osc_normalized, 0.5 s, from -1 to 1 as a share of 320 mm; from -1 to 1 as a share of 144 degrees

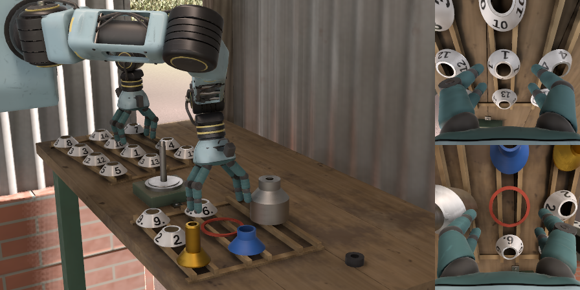R 396 -259 71, 0 -22 -97, -100 1 0, 100, tips 19 -58 131, 19 58 132, -19 58 132, -19 -58 132. L 419 297 71, 0 0 -100, 99 12 0, 76, tips 19 46 131, 19 -46 131, -19 -46 131, -19 46 131. Base. Camera -206 -1428 599, 44 85 -29, 89 -46 -2

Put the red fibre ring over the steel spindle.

[-0.015, 0.001, -0.104, 0.000, 0.000, 0.000, -0.80, 0.000, 0.000, 0.000, 0.000, 0.000, 0.000, 0.000, 0.000, 0.000, 0.000, 0.000, 0.000, 0.000, 0.000, 0.000, 0.000, 0.000, 0.000, -0.35, 0.000, 0.000, 0.000, 0.000, 0.000, 0.000, 0.000, 0.000, 0.000, 0.000, 0.000, 0.000, 0.000, 0.000, 0.000]
